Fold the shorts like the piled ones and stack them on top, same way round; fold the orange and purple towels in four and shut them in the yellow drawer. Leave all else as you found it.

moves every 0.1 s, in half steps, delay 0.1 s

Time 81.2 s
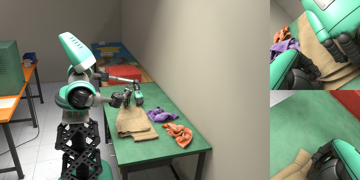C526 R480752690502600494477507597009t515533624i521558626m504554625r487554622l472558609e468684590 L510753697503599489477512597005t515467625i521447626m504446626r487445622l472440609e429684710

R502500496t500505500i500494500m500495500r500494500l501494500 L502500496t500494499m500506499r500506500l500506500
R500500494t500505500i500494500m500495500r500495500l501494500 L502500496t500494500r500505500l500506500
R500500494t500505500i500494499 L500500494t501491497i499505498m501502498l501506500
Rt500505500i500494498 Lt502476491i498513495m501506496
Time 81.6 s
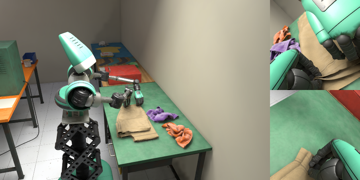C526 R480752689502600494477507597000t515538624i521552626m504548626r487548622l472550610e469684589 L510753696503599489477512597000t515465625i521450626m503451626r487452622l472447610e429684710

Rt500506500 Lt504464482i497520490m502510494
R500498500t500507499 Lt505463481i498522489m501512494
Rt500507499
Rt501510496m500497498
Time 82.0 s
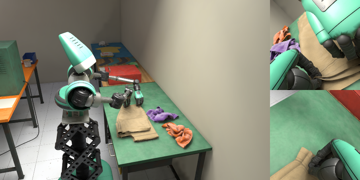C526 R480752688502600494477507597000t515541625i521551625m504548626r487547622l473549610e469684589 L510753696503599489477512597000t515463624i522450626m508450626r487453622l473451609e429684710

Rt503523490i499488495m500493496
Rt505534481i498481491m501489494
Rt505535480i497479490m501489494
hold
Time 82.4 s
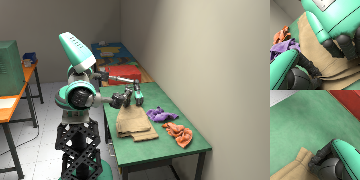C526 R480752688502600494477507597000t514548623i522552626m503545625r487547622l473549610e469684589 L510753696503599489477512597000t515463624i522450626m508450626r487453622l473451609e429684710

Rt505530483
R499498499 L501498499
R500492494 L502490496
R503484492 L500484492
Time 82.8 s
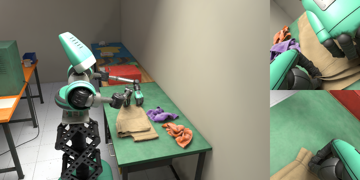C526 R480751688502600493477507597000t515548623i522552626m505546625r487547622l473549610e470684588 L510753696503599489477512597000t515463624i522450626m508450626r487453622l473451609e429684710

R502478490 L502478490
R502474487 L503474486
R502472487 L503470486
R505472487 L503472486
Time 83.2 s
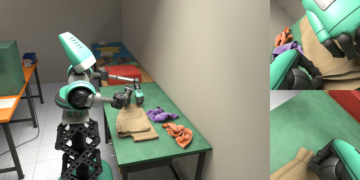C526 R481746686502600494477507597000t515548623i522552626m505546625r487547622l473549610e473682584 L511748693503599489477512597000t515463624i522450626m508450626r487453622l473451609e428683712

R503474486t500501499i499495498m499501500r500502500l500501500 L503472486
R503474486t499499499i499496498m498504500r500504500l500504500 L503472486
R502472487t499498499i499497499 L502472487
R503474489t499502498i499495498e515482486 L503474489
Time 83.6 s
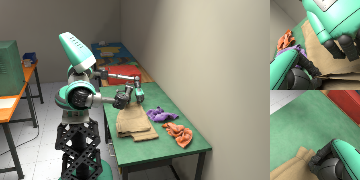C526 R482740683502600494477507597000t515546623i522553626m504547624r487550622l473552609e476680581 L511742690503599489477512597000t515463624i522450626m508450626r487453622l473451609e427681713

R500480492t499500499i500497499m499503501 L503480492
R502486493 L502486493
hold
hold
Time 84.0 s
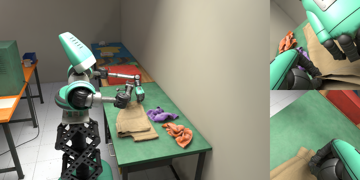C526 R482737681502600494477507597000t514545622i523553626m503550625r487551622l473553610e478678579 L512739689503599489477512597000t515463624i522450626m508450626r487453622l473451609e427680713

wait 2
Rt500501500
hold
R500500503t500499501i500499500m500501501r500501500l499501500
R498500510500500497500t500488502i500509502m500510502r500509501l498510501 L499502501
R495500518502500493500t500474502i501520502m499523503r500520501l499523501 L498504504
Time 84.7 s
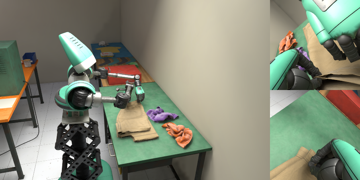C526 R482738682502600494477507597000t514544623i523553626m503551626r487552622l472554610e478678580 L512739689503599489477512597000t515463624i522450626m508450626r487453622l473451609e427680713

R495502527503500492500t500470501i500524501m500526501r500523500l500523500 L498506504
R495504530503500492500i499521498m501518499r500521499l501516499 L498506504
R493504528503500489500i498512498m502511498l502510499 L498506504
R495506527503500489500l501506499 L498506504
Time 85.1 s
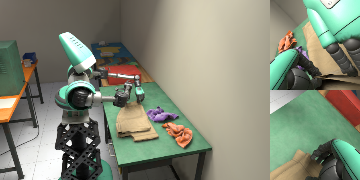C526 R481738688508600495477506597048t514514624i522578627m503577627r487577622l472578610e475677585 L511740690503599489477512597000t515463624i522450626m508450626r487453622l473451609e427681713

R496506523505500490500t501499500i499501499 L498506504
R495508521505500490500t501501500 L498508504
R497510517503500489500m500500499 L498508504
R494510514502500490500 L498506504
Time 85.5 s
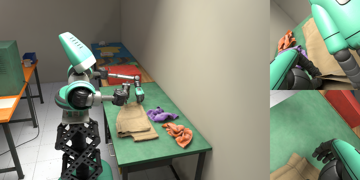C526 R480740693515599498477506597053t515513624i521581625m504581626r487581622l472583609e472678588 L511742691503599489477512597000t515463624i522450626m508450626r487453622l473451609e427681713

R497510508503500492500e491514503 L498506504
R497512506504500493500e493520498 L498506504
R500512503502500496500 L498506504
R499514501 L498508504
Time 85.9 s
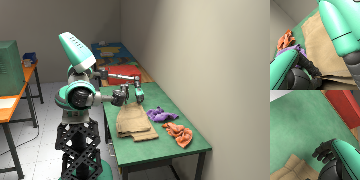C526 R480743695521598500478505597052t515513624i521581625m504581625r487581622l472583609e471680589 L511744692503599489477512597000t515463624i522450626m508450626r487453622l473451609e427682712

R499516501 L498508504
R500520500 L498506504
R500522500 L500504503
R500524500 L500506503
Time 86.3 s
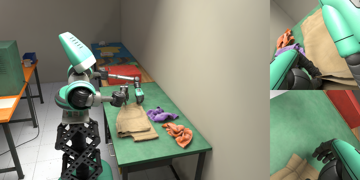C526 R480746695521598499478505597052t515513624i521581625m504581625r487581622l472583609e469682590 L511745693503599489477512597000t515463624i522450626m508450626r487453622l473451609e427682712

R500524500 L498506504
R499526501 L498506504
R500528500 L497506503
R500526500 L499506501
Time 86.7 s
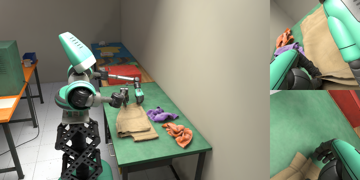C526 R480752695521598499478505597052t515513624i521581625m504581625r487581622l472583609e467685591 L511747694503599489477512597000t515463624i522450626m508450626r487453622l473451609e427683712

R499520499e487518501 L500504503
R499514499e489518500
hold
hold
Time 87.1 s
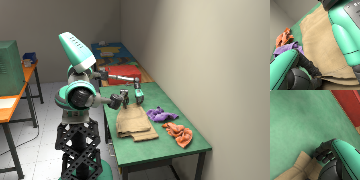C526 R480755695521598500478505597052t515513624i521580625m504581625r487581622l472583609e465688591 L510748694503599489477512597000t515463624i522450626m508450626r487453622l473451609e428683711

hold
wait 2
R501508499t500504500i501496500m500496500r500495500l500495500
Rt500505500m500495500
R502508496i500496500r500495500l500495500
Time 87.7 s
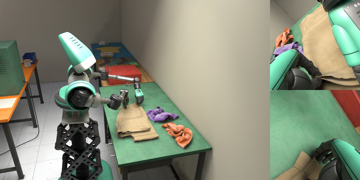C526 R480755695521598501478504597048t515515624i521579625m504577625r487577622l472579609e465688591 L510748694503599489477512597000t515463624i522450626m508450626r487453622l473451609e428683711

R502508493t500504500i500496500m500496500r500495500l500495500
R502508490t500504500m500496500r500495500l500495500
Rt501504500m500496500r500495500l500495500
R505508490t501505500m500496500r500495500l500495500
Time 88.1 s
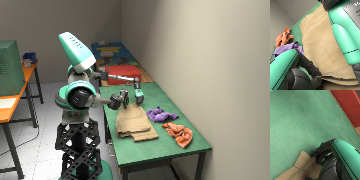C526 R480755695521598501478504597043t514518624i520579625m504573625r487571622l472573609e466688590 L510748694503599489477512597000t515463624i522450626m508450626r487453622l473451609e428683711

R505508490m500496500r500495500l500495500
R505508490t501505500i501500500m500496500r500495500l500495500
R503508492t501505500m500495500r500494500l500495500
R503508489m500495500r500494500l500495500
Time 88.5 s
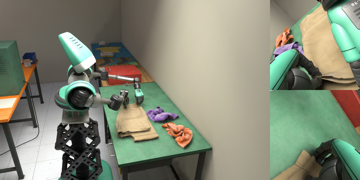C526 R480755694521598501478504597037t514522624i521581625m504568625r487564622l472566609e466688589 L510748694503599489477512597000t515463624i522450626m508450626r487453622l473451609e428683711

Rt501505500i500500501m500495500r500494500l500495500
R503508492t501505500i500500501m500495500r500494500l500495500
R505508490t501505500m500495500r500494500l500495500
R505510490t500506500i501500500m500494500r500494500l501495500
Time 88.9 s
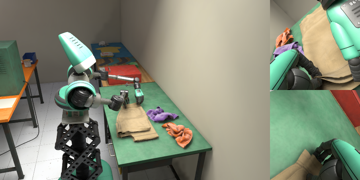C526 R480755693521598501478504597033t515526625i520584626m504563626r487558622l472561609e467688588 L510748694503599489477512597000t515463624i522450626m508450626r487453622l473451609e428683711

R503510492t500505500i501501500m500494500r500494500l501495500
R503510492t501506500m500494500r501494499l500495500
R505510490t501506499i501500500m500494499r501493499l500495500
R505510490t501506499i501500500m500493499l500495500
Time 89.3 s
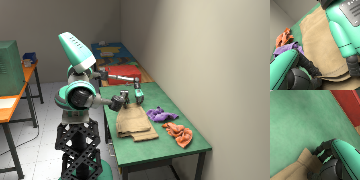C526 R480755692521598501478504597027t514531625i520588625m504557626r488551622l472554609e468689587 L510748694503599489477512597000t515463624i522450626m508450626r487453622l473451609e428683711

R503510492t501506499i501500500m500494499r500496500l500495500
R503510492m500495500l500496500
R503508492m500495500
Rt500504500i500498500m500495500
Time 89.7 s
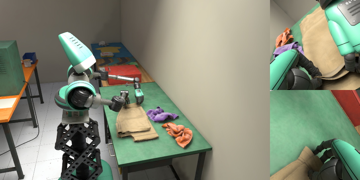C526 R481755690521598501478504597022t515535624i521591625m504551626r488547622l472549609e469689586 L510748694503599489477512597000t515463624i522450626m508450626r487453622l473451609e428683711

Rt500504500m500495499
Rt500504500
Rt501501500m500497499r500505500l500502500
Rt502515495i500490501m501493497r500515500l500515500
Rt504528488i500482500m501490494
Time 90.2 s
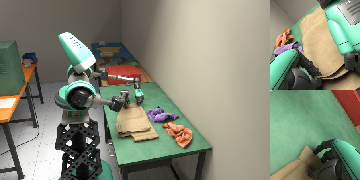C526 R481755690521598500478505597020t514536625i520591625m503550627r488549622l472550609e469689586 L510748694503599489477512597000t515463624i522450626m508450626r487453622l473451609e428683711

Rt505536482i500477499m502487493
Ri500480498r500503500l501503500
R502510496t502523487i500485498r500498500l500498500
Rt501515491r500497500l500497500
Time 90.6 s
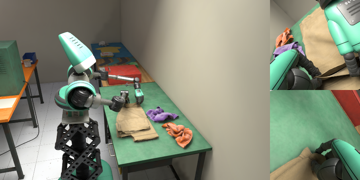C526 R481755690521598501478504597000t519557617i520575625m502546625r487562622l472563609e469689586 L510748694503599489477512597000t515463624i522450626m508450626r487453622l473451609e428683711

R500506494
R502500490t501515491i501489498r500498500l500498500 L502494496
R503492486r500498500 L503490492
R505482485t501515491i500489498 L503484489
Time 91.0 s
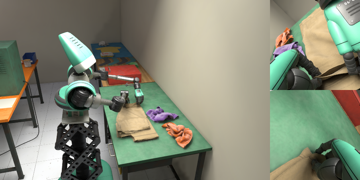C526 R481755689521598500478505597000t519558617i521575625m502546625r487559622l472560609e470689584 L510747693503599489477512597000t515463624i522450626m508450626r487453622l473451609e427683712

R503474483 L505480485
R503470480t499509495i500493499m502493496 L505480485e501488504
R503470480t498502500i500497500m502495498 L503480483
R503470480t498498501i500499500m502496498 L503482483
